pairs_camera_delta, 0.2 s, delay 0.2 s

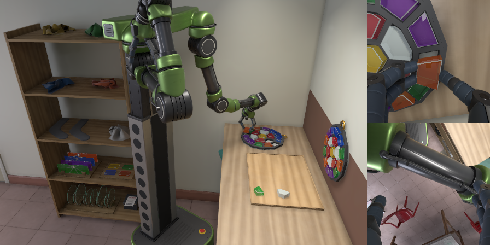R -136 -213 1047, 2 89 46, 78 27 -56, 126, tips 0 -75 146, 12 74 147, -12 74 147. L 442 38 2056, 2 89 46, -91 -17 38, 30, tips 0 23 145, 12 -24 146, -12 -24 146. Base. Camera 1855, -2 -89 -46

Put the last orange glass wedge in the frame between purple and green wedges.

R: position x=+0 y=+0 z=+0 | L: position x=+0 y=+20 z=+10 grip=-15 thumb thumb_x=+0 thumb_y=-9 thumb_z=-2 index index_x=+0 index_y=+8 index_z=-2 middle middle_x=+0 middle_y=+8 middle_z=-2 | base forward=+0 left=+0 turn_left=+0.0
